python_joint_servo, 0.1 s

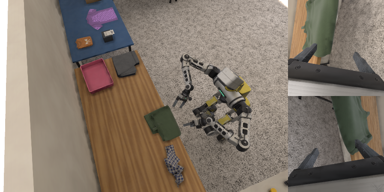R joints 112 48 -115 128 -133 49 2, 482 -98 794, 68 34 -65, 69 0 73, 110. L joints 96 54 -97 128 -132 56 -10, 483 112 795, 69 -34 -64, -68 0 -73, 110. Torso joints 178. Base. Camera 1008 618 2393, -15 -50 -85, -93 37 -5
right.servo_j([1.950, 0.843, -2.007, 2.226, -2.321, 0.860, 0.029])
right.gripper.move(0.110)
left.servo_j([1.667, 0.950, -1.692, 2.237, -2.305, 0.970, -0.175])
left.gripper.move(0.110)
torso.move(0.178)
base.move(0.000, 0.000, 0.000)

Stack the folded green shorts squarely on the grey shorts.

right.servo_j([1.880, 0.847, -1.998, 2.222, -2.508, 0.870, 0.097])
left.servo_j([1.611, 0.942, -1.696, 2.224, -2.466, 0.941, -0.136])
